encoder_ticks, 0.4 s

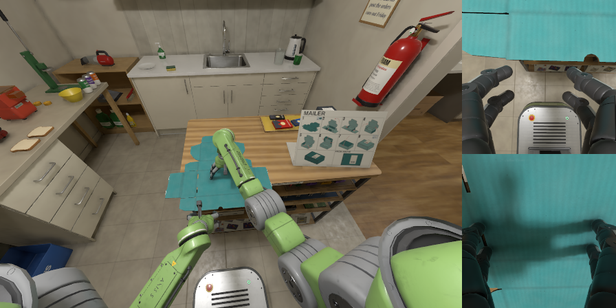R joints -19 16 50 36 46 -128 -25, 572 -25 874, 1 0 -100, 1 100 0, 126, tips 19 -75 146, 18 74 146, -18 74 146, -18 -75 146. L joints -39 -67 66 102 6 -89 155, 356 83 865, 54 0 -84, -1 -100 -1, 67, tips 18 42 147, 18 -41 147, -18 -42 147, -18 41 147. Torso joints 705. Base. Head -6 48. Camera 106 -7 1550, 66 -7 -74, -10 -99 0
1829,2233,2617,2458,2566,597,1768,126,19,-75,146,18,74,146,-18,74,146,-18,-75,146,1607,1282,2799,3205,2117,1031,3814,67,18,42,147,18,-41,147,-18,-42,147,-18,41,147,705,0,0,2048,1983,2596

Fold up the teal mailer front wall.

1830,2234,2599,2459,2556,615,1758,119,18,-70,148,18,74,147,-18,74,147,-18,-73,147,1612,1287,2801,3200,2121,1030,3809,67,18,42,147,18,-41,147,-18,-42,147,-18,41,147,704,0,0,2048,1981,2596
